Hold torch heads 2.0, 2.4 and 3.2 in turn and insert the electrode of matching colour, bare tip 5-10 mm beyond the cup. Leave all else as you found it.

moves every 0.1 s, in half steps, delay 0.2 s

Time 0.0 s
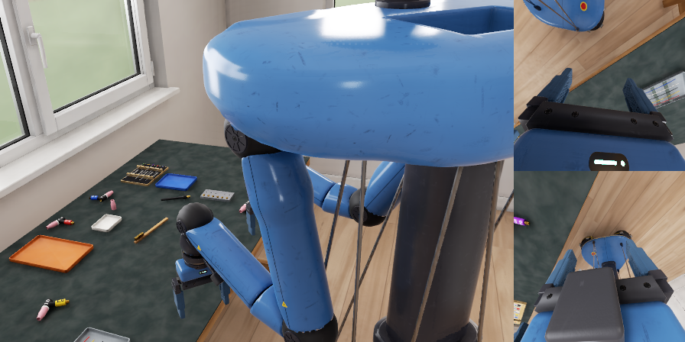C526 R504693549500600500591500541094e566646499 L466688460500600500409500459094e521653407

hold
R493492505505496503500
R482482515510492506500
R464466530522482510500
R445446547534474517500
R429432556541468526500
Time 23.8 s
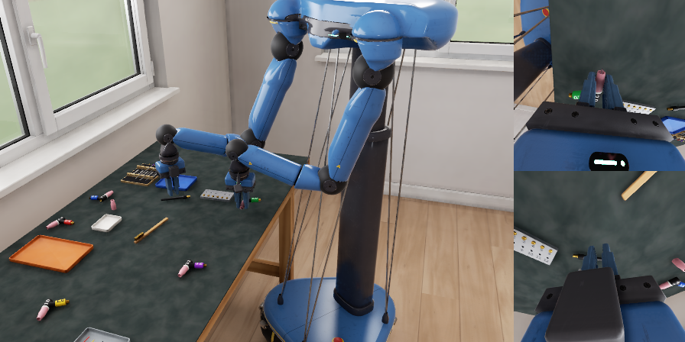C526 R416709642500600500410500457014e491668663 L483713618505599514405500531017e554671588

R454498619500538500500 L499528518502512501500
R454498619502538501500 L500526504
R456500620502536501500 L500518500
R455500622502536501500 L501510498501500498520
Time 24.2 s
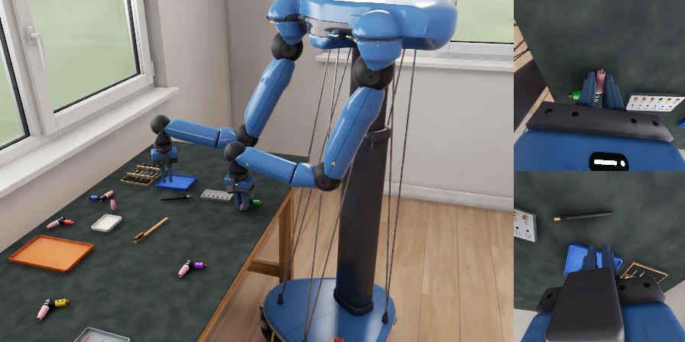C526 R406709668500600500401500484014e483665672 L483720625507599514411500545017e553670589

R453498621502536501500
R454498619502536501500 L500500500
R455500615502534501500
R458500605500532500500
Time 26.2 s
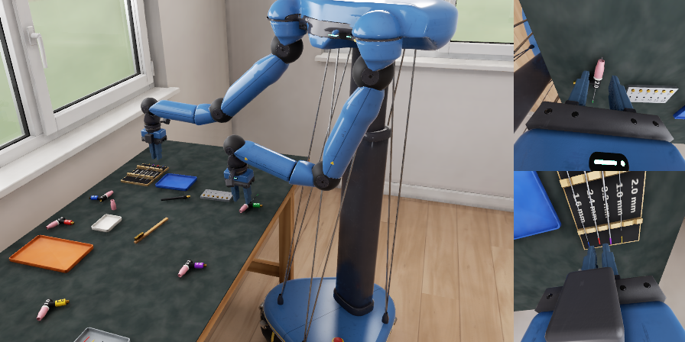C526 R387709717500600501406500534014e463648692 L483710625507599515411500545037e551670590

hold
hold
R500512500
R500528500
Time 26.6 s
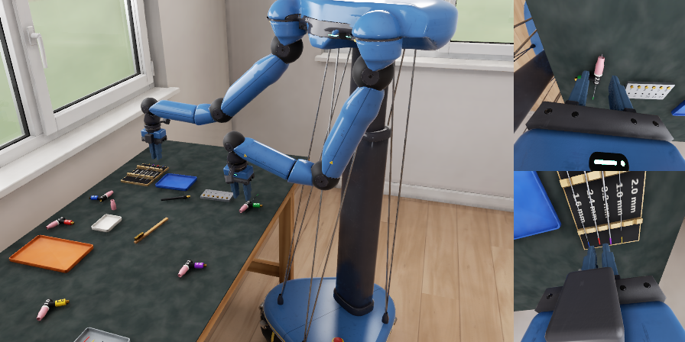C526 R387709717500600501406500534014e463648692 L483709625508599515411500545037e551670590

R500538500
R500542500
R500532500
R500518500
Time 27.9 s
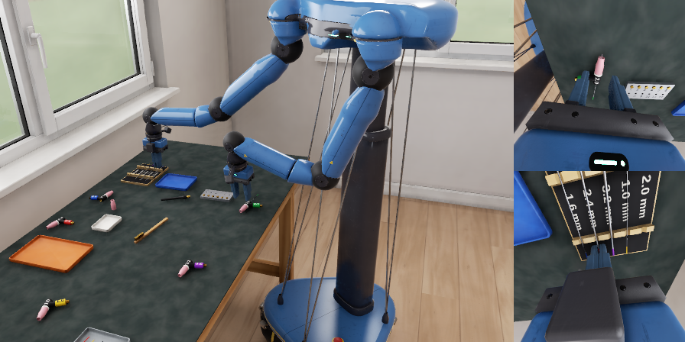C526 R387720717499600500406499534001e462647692 L483709625508599515411500545037e551670590

hold
R501484498
R504468493
R512458472500498500500
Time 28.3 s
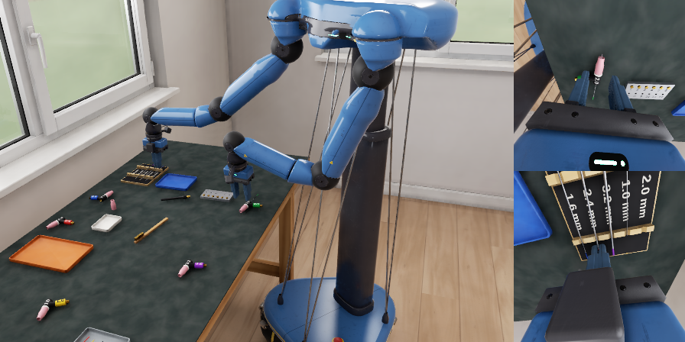C526 R387719717499600500406499534001e463647692 L483709625508599515411500545037e551670590

R521454448502494501500
R532462417502488504500 L503498499
R540474391501486505500 L500498496
R546480381500484504500 L493498484499496502500
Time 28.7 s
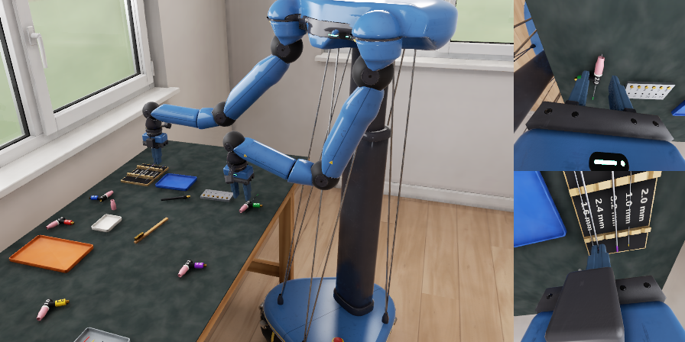C526 R390710709498600501405498531001e470655686 L483709625508599514411500545037e551670590

R547482379500484504500 L484496468499492502500
R545482378500484504500 L471494442499488502500
R545482378500484504500 L460490417499484502500
R545482378501484505500 L458488402499482502500
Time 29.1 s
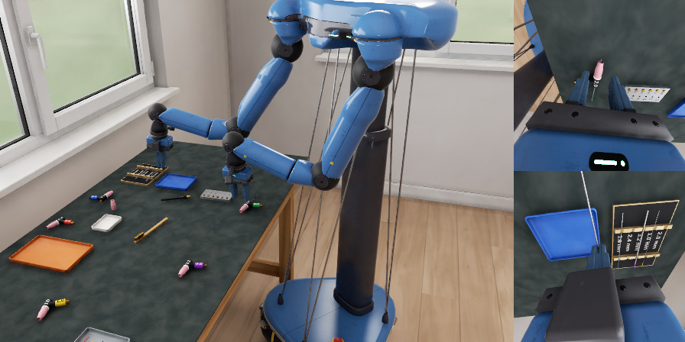C526 R400705683493600501402493520001e483665674 L480708620506599514409500541037e550670588

R546484376501484505500 L460488394498480503500
R546482376500484504500 L466488388498478503500
R545482378498484503500 L471488386498478503500
R545482378500484504500 L476488385498478503500
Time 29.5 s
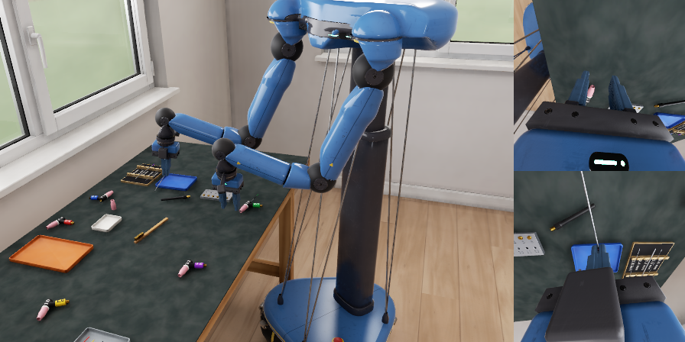C526 R410701657489599502401489508001e492669666 L471706598502599514404498528037e546668581

R546482376499484506500 L482488383498478503497
R546482376499482506500 L489488383496478502500
R545482378498482503500 L495488384496478502500
R543482382498484503500 L499488389496478502500
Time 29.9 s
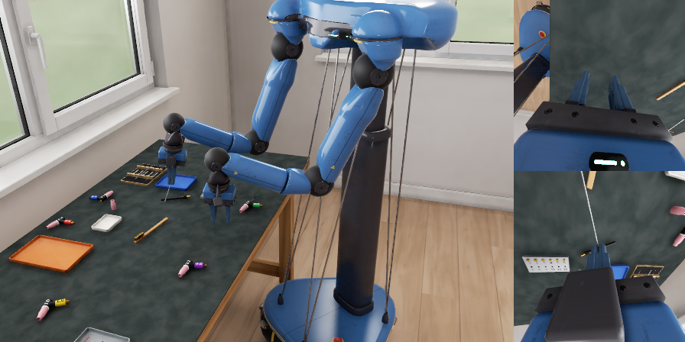C526 R420697630484599500401484496001e497670659 L467703572498599514401496511037e544667573

R540484391497486505500 L502488400496480502500
R530488416498490503500 L504492426497486501500
R520490445499494502500 L503494451499490502500
R511494474 L501496478
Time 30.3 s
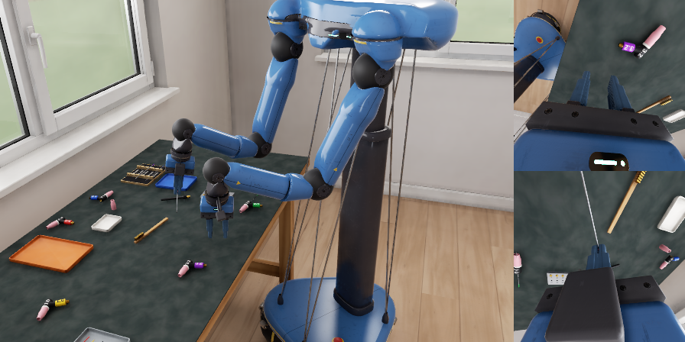C526 R429694606481598497403480484001e498669651 L467701549494599511400495496034e542666566

hold
L499498502498500499500
hold
L500500500
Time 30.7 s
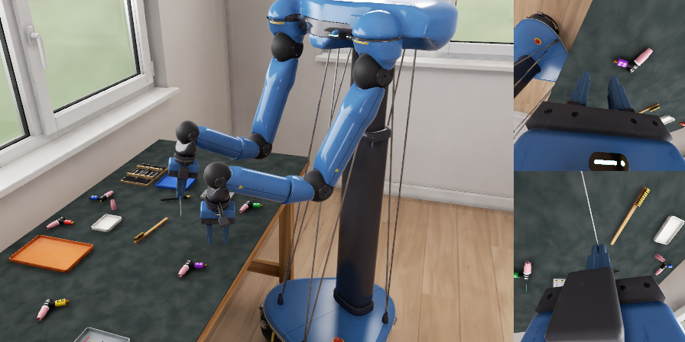C526 R431693601480598497404480483001e498668649 L467700544493599511400494493034e542666565

R500500500500498500500 B500501497
B500504492
B500507487
B499509481
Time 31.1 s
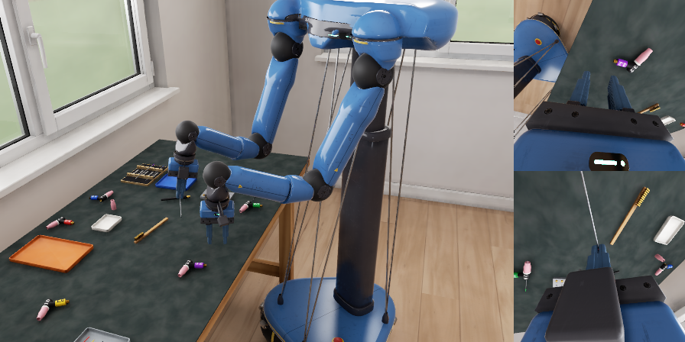C526 R431693601480598497404480483001e499668650 L467700545494599511400495493034e542666564

B499511475
B500514469
B500516464
B499519459
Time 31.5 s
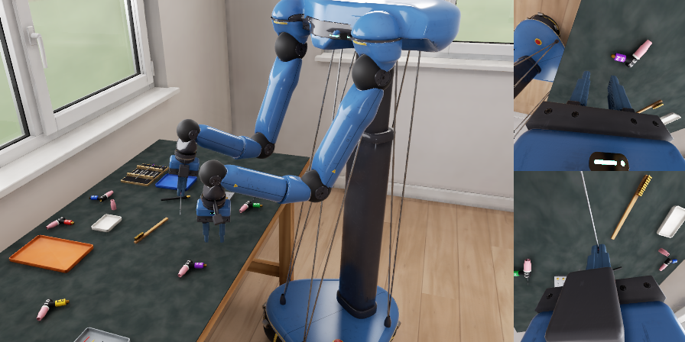C526 R431693607480598498403480489001e503668651 L463700548494599511400494500034e539666563

B499521455
B500523450
B500525445
B500527440
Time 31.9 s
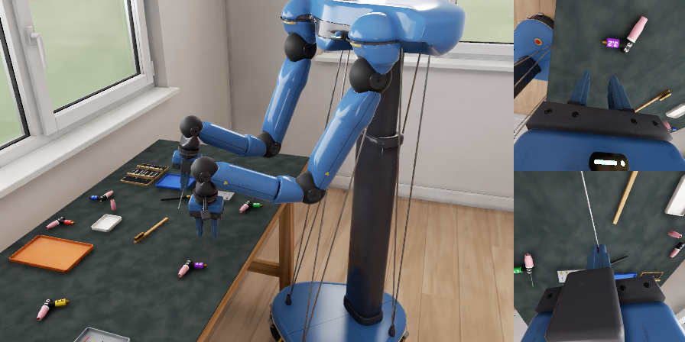C526 R433693618480598501402480502001e510668652 L457700555496599512401495513034e534666560

B500529436
B500531433
B500532430
B500533427
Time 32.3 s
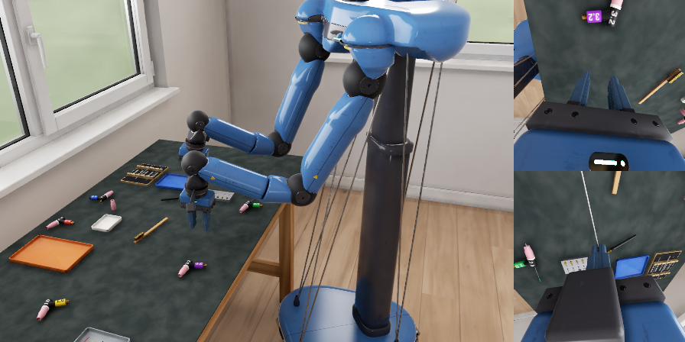C526 R438693633481598504404480520001e520668652 L450700567498599512405495531034e526665557

B500535424
B501536421
B501537419
B501537418
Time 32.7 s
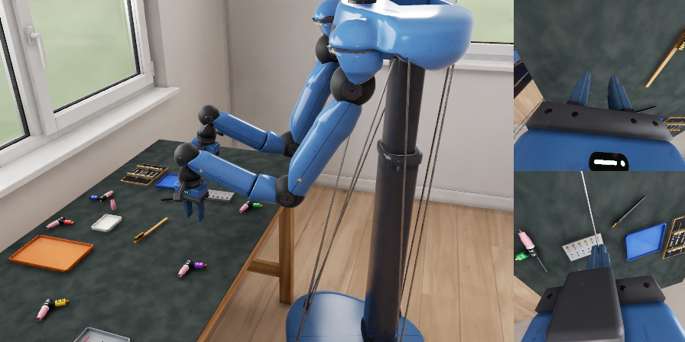C526 R448693650482598509411480541001e533668650 L445700583501599512414495552034e516665556

B500538417
B501539416
B501539415
B501538415
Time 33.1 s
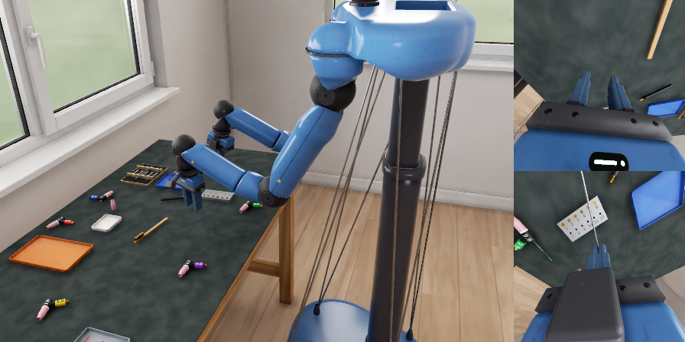C526 R463693665485598513424480562001e545668644 L443700601504599512430495571034e506665557

B500538415
B501538416
B501538417
B500537419
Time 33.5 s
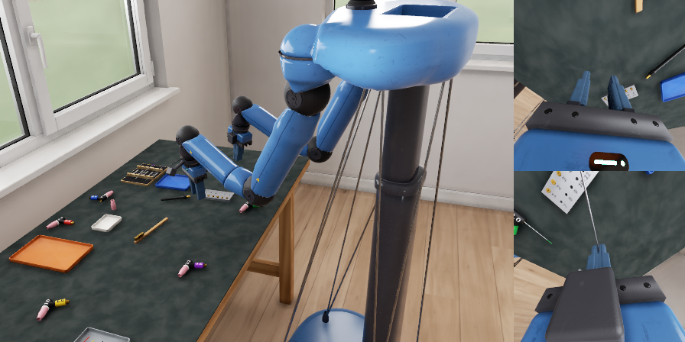C526 R482693677489598516443480580001e556668635 L446700620507599510451495587034e495665561

B500536420
B501535423
B500535425
B500533428
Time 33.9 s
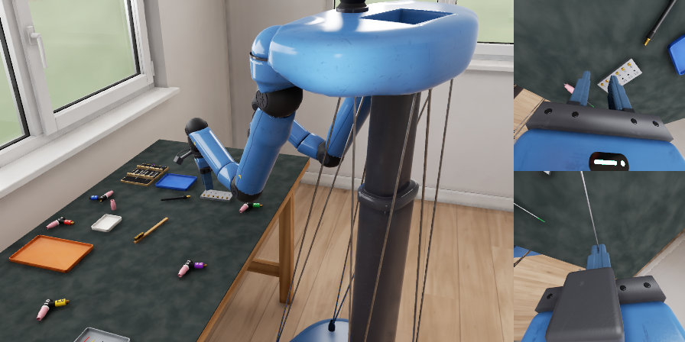C526 R502693683493598519464480591001e563668624 L454700636509599508474494596034e487665568

B500531431
B500529435
B500528439
B500526443
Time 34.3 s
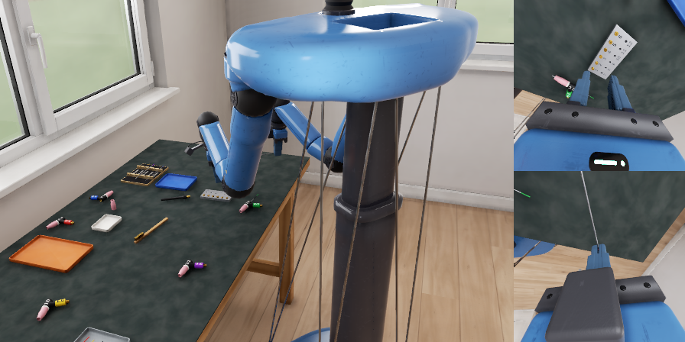C526 R521693684497598520485480597001e568668614 L463700649511599506495495600034e481665574

B500524447
B499522452
B499520457
B500517462
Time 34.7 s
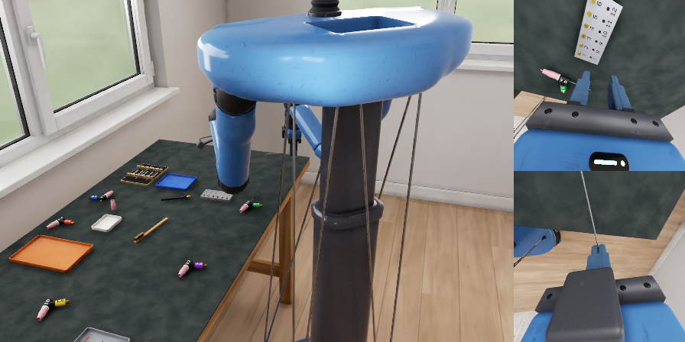C526 R535693682501598520502480598001e569668605 L472700657512599504512495599034e477665580

B500515467
B499513472
B499510478
B500507483
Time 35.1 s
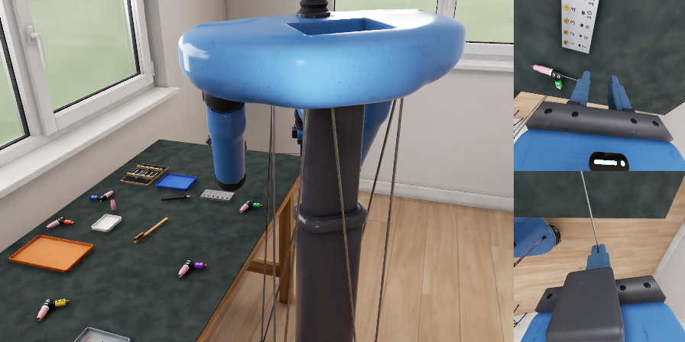C526 R544693679503598520512480597001e570668599 L479700662512599503523495597034e476665585

B500505489
B500503495
hold
hold
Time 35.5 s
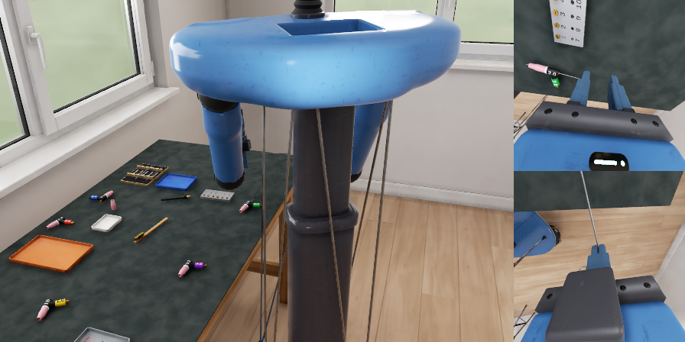C526 R548693678504598520517480597001e570668597 L482700663512599502528494596034e475666586

R482496499500498500500 L481498501500496500500
R463492497502496501500 L459494504502492501500
R433488496503492499500 L428492509502486501500
R408484495503488499500 L400490514502482501500
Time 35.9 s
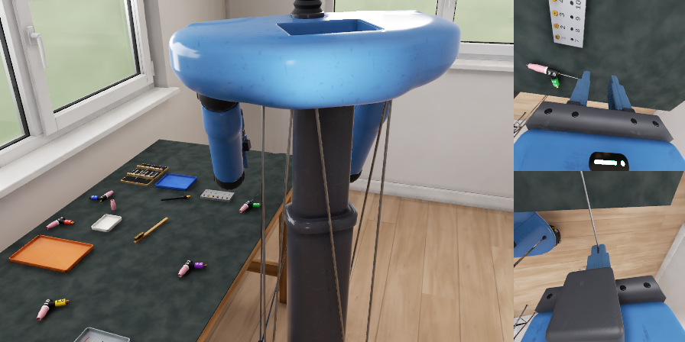C526 R545692678503598520516480597001e568668598 L480700664512599502526494596034e474665586

R390482494503486499500 L381488514502480501500
R383482495504486500500 L376488514503478502500
R383480495504486500500 L376488511503476502500
R383480495504486500500 L378486508502476504500
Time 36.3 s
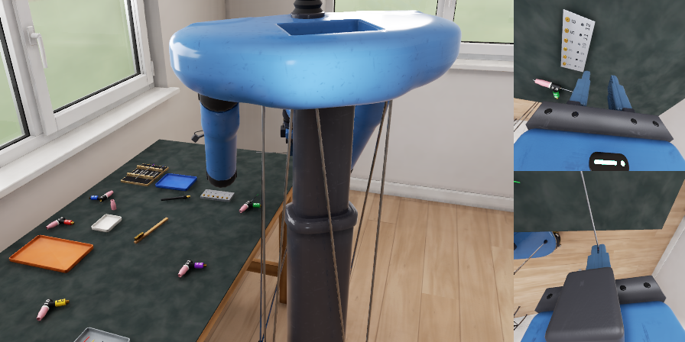C526 R524689676502597522507478597001e558665601 L457698667511599506512493599034e465663589

R381480494503484502500 L377486501502478504500
R383480495503484502500 L377488489502478504497
R383478495505486503500 L378488476502478504497
R384480493505486503500 L379486469502478504500
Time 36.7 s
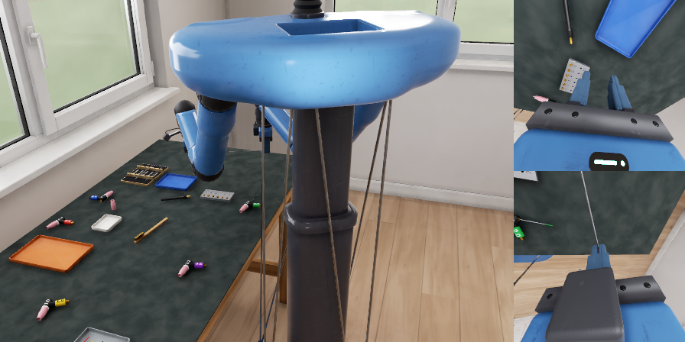C526 R499685675500597525496475597001e545658605 L430695667508599509495491599034e454659592

R388480493504486500500 L379486465502478504500
R399482495504486500500 L380488463501478503500
R426486496503490502500 L383488463501478503500
R453492498501494503500 L382486460502478504500
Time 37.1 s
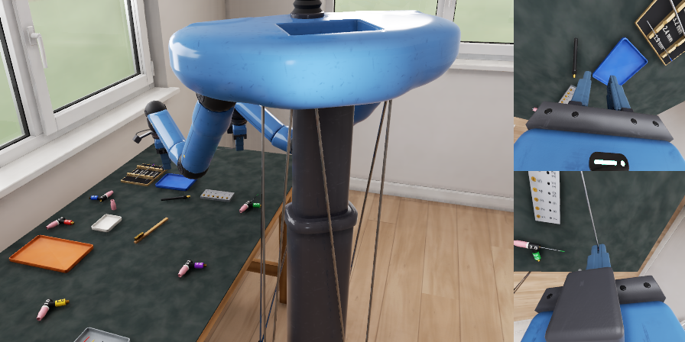C526 R473681674497596528486471595001e531647607 L403692661504599512479489597031e442656590

R479496500 L385486455502478504500
R496496500 L390486446502476504500
L393486438501476505500
L396486433500476504500
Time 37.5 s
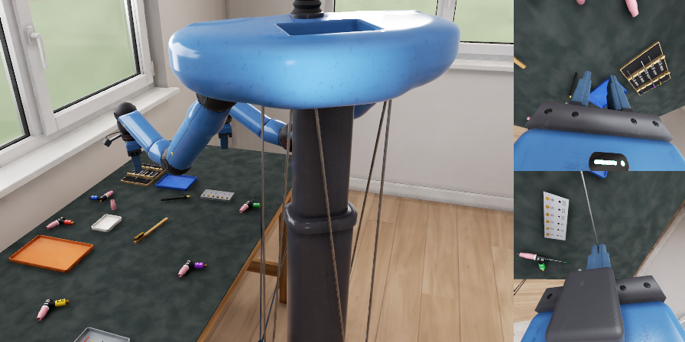C526 R464679673495596529483471594001e528644608 L377690651501599514463488592031e430651588

R500500500 L394484432501476503500
L396484433502474504497
L398484429501472505497
L401484424500472504500
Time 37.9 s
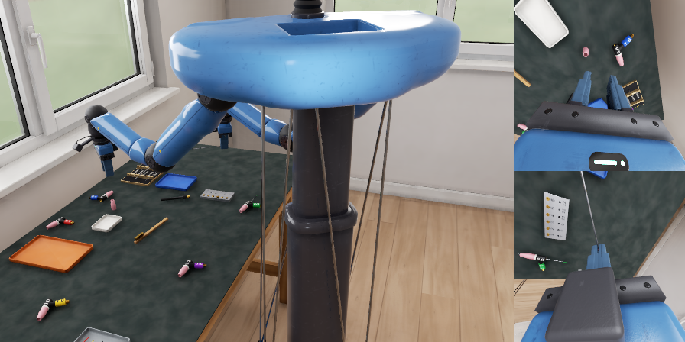C526 R464679673495596529483471594001e528644608 L354687636496599514446486583031e419645583

L403482421500470504500
L406482418500468504500
L412482421499470506500
L418482425499472506500
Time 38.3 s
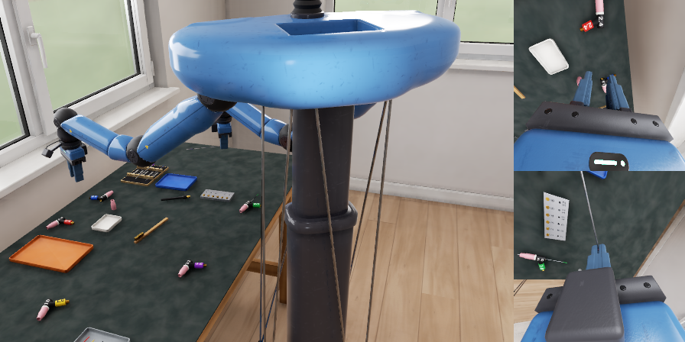C526 R464679673495596529483471594001e528644608 L332684620490599513430484569028e408637576

L440486444500478504500
L461490464501486503500
L482496483
L496498495
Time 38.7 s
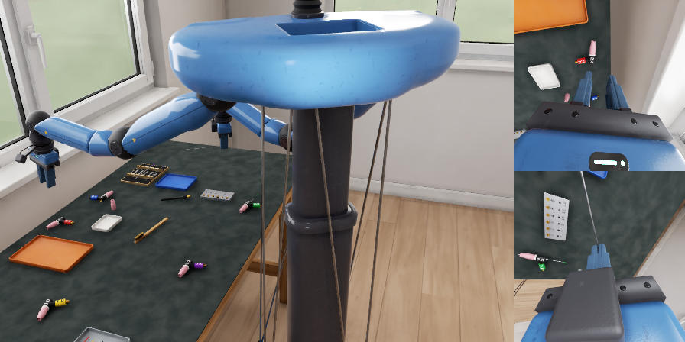C526 R464679673495596529483471594001e528644608 L317681605485598511418482555028e400628572

hold
hold
hold
hold
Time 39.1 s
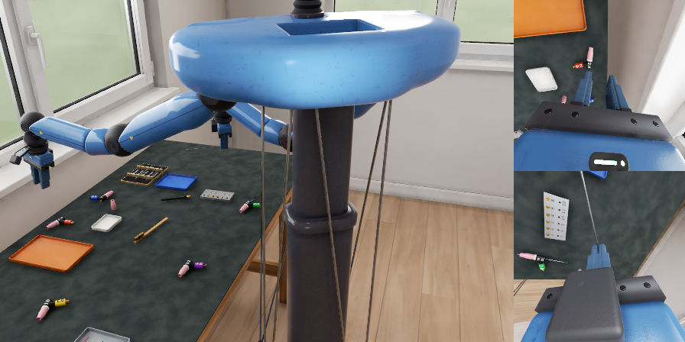C526 R464679673495596529483471594001e528644608 L315680604485598510418481554028e400628571

R500502500 L500502500
R502514501e501516498 L500512500e500514500
R503528499e501532498 L500528500e500532500
R501542498e501542498 L500542500e502542501
R497550501e501544498 L499550502e502542501
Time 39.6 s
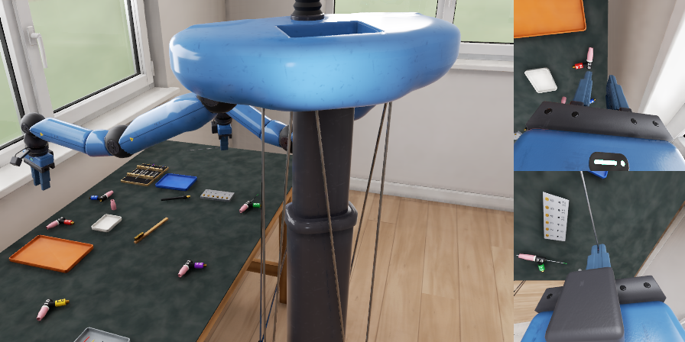C526 R465683673495596529483471594001e528647608 L315684604484598510418481554028e400631572

R500552500e501546498 L500552500e502544501
R500544500e501544498 L501544498e502544501
R500540500e500542500 L501540498e500544500
R500540500e500542500 L500540500e500544500
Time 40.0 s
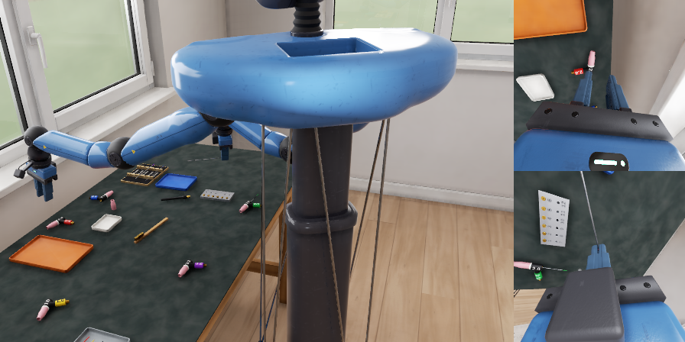C526 R464694673495596529483471594001e528657608 L315695604485598510418481554028e400641572

R501542498e501544498 L502542501e502544501
R500542500e501542498 L500542500e502542501
R500540500e500542500 L500540500e500542500
R500532500e499542502 L500530500e500542500
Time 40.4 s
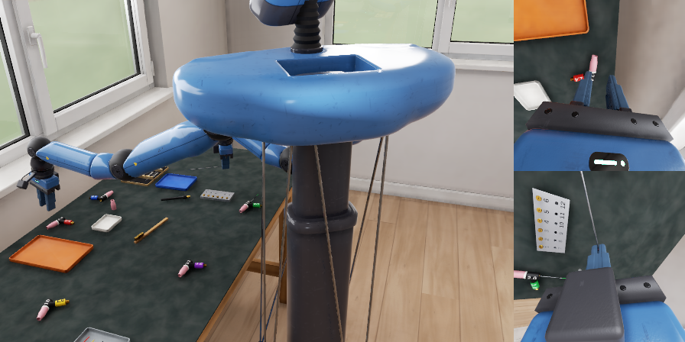C526 R464703673495596529483471594001e528666608 L315704604484598510418481554028e400650572

R500518500e499528502 L500516500e500532500
Re500510500 Le500512500
R503498499 L501500498
hold
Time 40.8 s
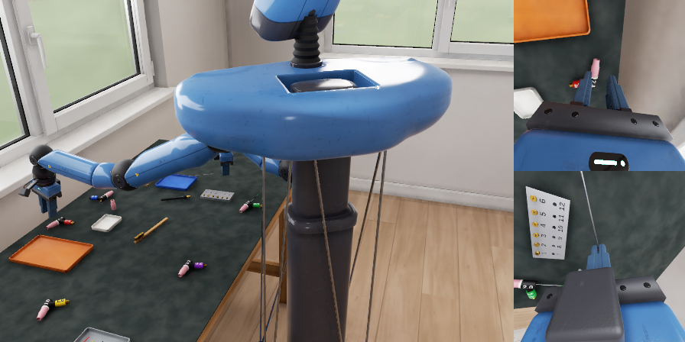C526 R464708674495596529483471594001e528673608 L315709604484598510418481554028e400657572

hold
L500500500
L500506500500498500500
L500522500
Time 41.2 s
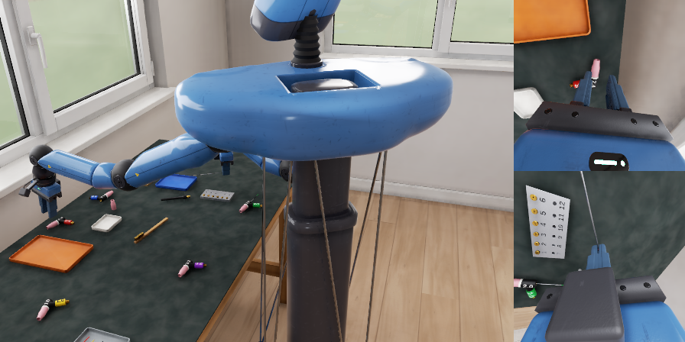C526 R465708673495596529483471594001e528673608 L315709604485598510418481554028e400657572

L498538499
L498550499
L499548497499498502500
L501534498
